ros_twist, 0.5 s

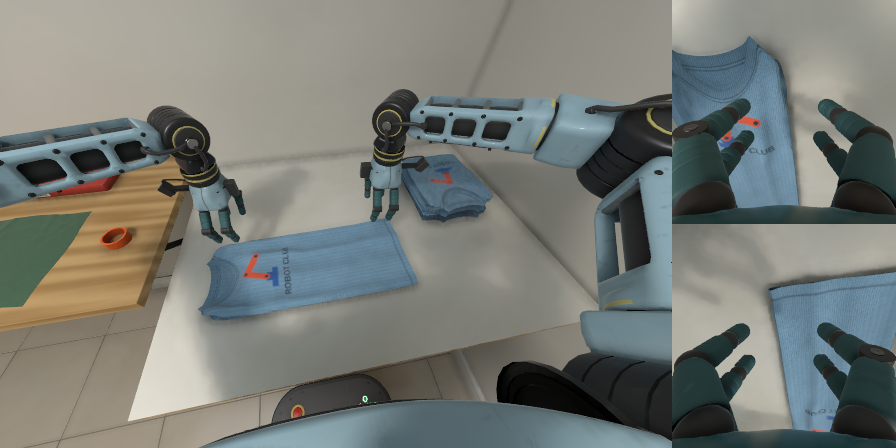R 503 -181 875, 0 0 -100, -100 7 0, 64, tips 19 -40 131, 19 40 131, -19 40 131, -19 -39 131. L 497 174 876, 0 0 -100, 100 -8 0, 64, tips 19 40 131, 19 -40 131, -19 -40 131, -19 40 131. Base. Camera 130 -13 1277, 63 -10 -77, -16 -99 0

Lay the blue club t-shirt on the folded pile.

right_twist: {linear: {x: -0.062, y: 0.055, z: -0.004}, angular: {x: 0.00, y: 0.01, z: -0.50}}
right_gripper: {position: 0.064}
right_thumb: {thumb_x: 0.000, thumb_y: 0.000, thumb_z: 0.000}
right_index: {index_x: 0.000, index_y: 0.000, index_z: 0.000}
right_middle: {middle_x: 0.000, middle_y: 0.000, middle_z: 0.000}
right_ring: {ring_x: 0.000, ring_y: 0.000, ring_z: 0.000}
left_twist: {linear: {x: -0.003, y: -0.056, z: -0.004}, angular: {x: 0.00, y: -0.01, z: -0.57}}
left_gripper: {position: 0.064}
left_thumb: {thumb_x: 0.000, thumb_y: 0.000, thumb_z: 0.000}
left_index: {index_x: 0.000, index_y: 0.000, index_z: 0.000}
left_middle: {middle_x: 0.000, middle_y: 0.000, middle_z: 0.000}
left_ring: {ring_x: 0.000, ring_y: 0.000, ring_z: 0.000}
cmd_vel: {linear: {x: 0.000, y: 0.000}, angular: {z: 0.000}}
